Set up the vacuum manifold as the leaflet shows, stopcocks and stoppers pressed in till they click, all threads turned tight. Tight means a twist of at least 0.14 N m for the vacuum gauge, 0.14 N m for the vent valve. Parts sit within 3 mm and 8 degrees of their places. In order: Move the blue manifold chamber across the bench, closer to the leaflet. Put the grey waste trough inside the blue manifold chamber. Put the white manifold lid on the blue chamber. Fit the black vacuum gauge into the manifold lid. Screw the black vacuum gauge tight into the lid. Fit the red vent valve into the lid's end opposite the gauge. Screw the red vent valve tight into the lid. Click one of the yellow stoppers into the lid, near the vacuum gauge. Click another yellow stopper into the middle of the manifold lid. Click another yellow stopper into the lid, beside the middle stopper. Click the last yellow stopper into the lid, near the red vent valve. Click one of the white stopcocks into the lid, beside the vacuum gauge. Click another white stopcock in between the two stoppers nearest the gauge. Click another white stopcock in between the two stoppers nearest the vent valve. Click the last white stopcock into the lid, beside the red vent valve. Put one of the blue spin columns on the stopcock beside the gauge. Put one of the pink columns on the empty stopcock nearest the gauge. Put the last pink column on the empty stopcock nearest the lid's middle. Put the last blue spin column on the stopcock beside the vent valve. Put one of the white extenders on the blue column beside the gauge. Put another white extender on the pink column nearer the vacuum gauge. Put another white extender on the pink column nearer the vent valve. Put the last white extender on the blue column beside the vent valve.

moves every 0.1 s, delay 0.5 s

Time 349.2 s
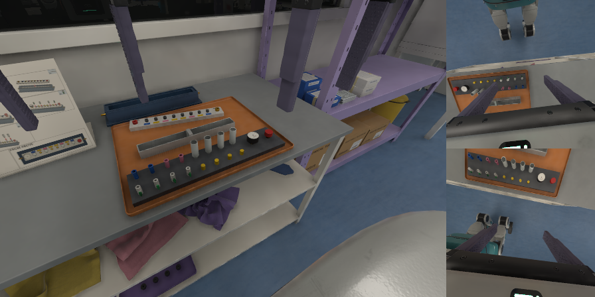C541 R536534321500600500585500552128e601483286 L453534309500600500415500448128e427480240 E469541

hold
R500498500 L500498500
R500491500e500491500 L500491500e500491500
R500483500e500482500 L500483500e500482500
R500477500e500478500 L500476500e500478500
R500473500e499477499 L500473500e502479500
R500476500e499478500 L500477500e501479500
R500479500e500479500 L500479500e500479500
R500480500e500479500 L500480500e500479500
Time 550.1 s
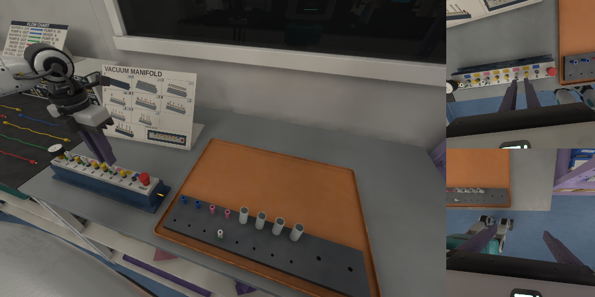C541 R597534247500600500590500455128e602482174 L418595342500600501595500468020e373533282 E527542

L549510480
L549510482e525515540
L549510483
L549510484
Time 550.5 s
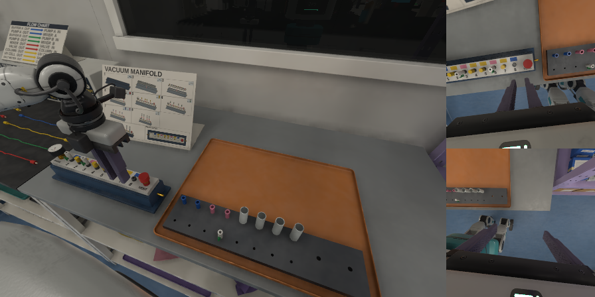C541 R597534247500600500590500455128e602482174 L434597327499600501595501468024e373533282 E527542

L549511483
L549510482
L549510483e549515531
L548512484e551513526
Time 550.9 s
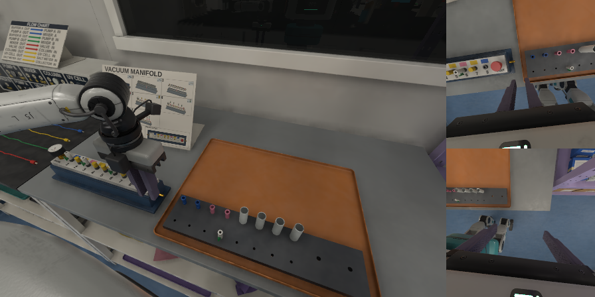C541 R597534247500600500590500455128e602482174 L455602319499600500595501468024e381539297 E527542

L545515484500501499500
L540518486
L527518490
L515516495
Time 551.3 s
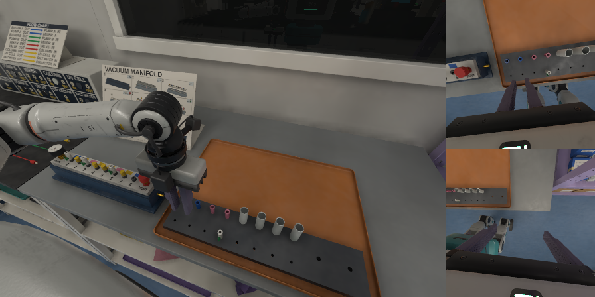C541 R597534247500600500590500455128e602482174 L476607312499600500595501468024e400547314 E527542

L506510498
hold
hold
hold
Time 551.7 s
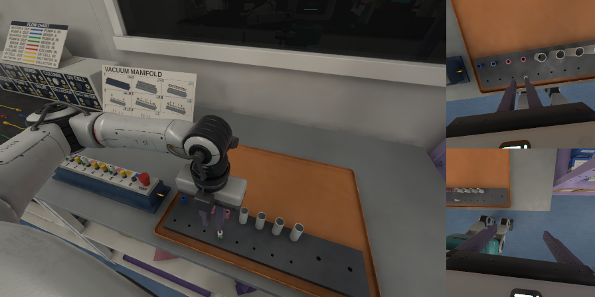C541 R597534247500600500590500455128e602482174 L495614306499600500595501468024e421554324 E527542

L499509501
L500518501
L500519500
L500516499
L500510500
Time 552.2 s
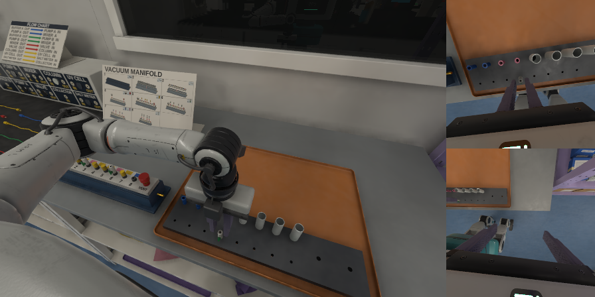C541 R597534247500600500590500455128e602482174 L497617305500600500595500468024e425557324 E527542

hold
hold
L500499500500500500476
hold
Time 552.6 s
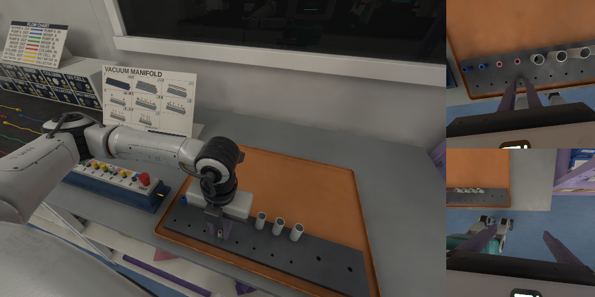C541 R597534247500600500590500455128e602482174 L497623305500600500595500468024e425559323 E527542

hold
hold
hold
hold
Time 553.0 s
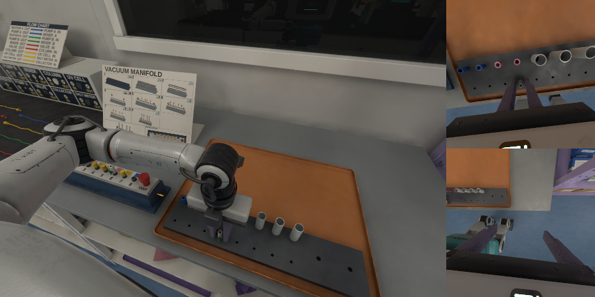C541 R597534247500600500590500455128e602482174 L497625305500600500595500468024e424560323 E527542

L500489500
L497477501
L487469507
L475467514
L465470519
L459474523
